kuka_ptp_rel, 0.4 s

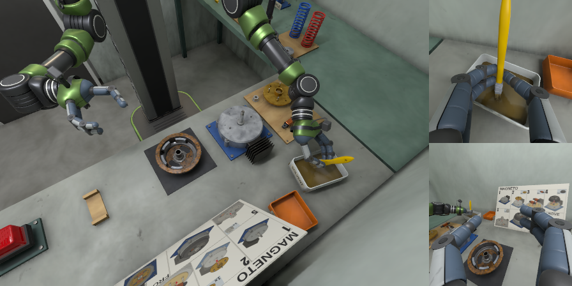R joints 39 -11 113 93 -103 13, 498 -260 261, 91 41 0, 41 -91 0, 65, tips 0 -42 145, 12 41 146, -12 41 146. L joints 5 36 36 77 -41 18, 843 224 65, 86 9 -50, 11 -99 0, 5, tips 0 10 145, 12 -12 146, -12 -13 146. Torso joints 666. Base. Camera 884 -219 665, -40 28 -87, 54 84 1

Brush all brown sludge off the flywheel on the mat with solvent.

R: GRIP(65.4)
L: PTP_REL {A1 0.04, A2 -1.99, A3 5.96, A4 -4.43, A5 -1.01, A6 5.84}
L: GRIP(0.0)
